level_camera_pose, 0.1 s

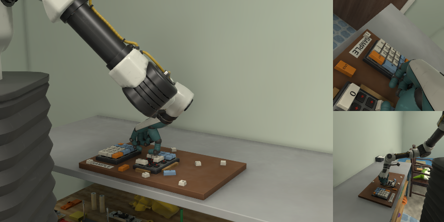R -69 438 1305, -5 100 3, -83 -6 56, 14, tips 17 26 107, 18 68 108, 6 43 74, -10 40 66, -21 39 59. Base. Camera 485, 0 22 97, 100 1 0
R483610576495600503417494556014t500500500i500500500m500500500r500500500l500500500 B500500500

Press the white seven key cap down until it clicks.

R483612576i500501500
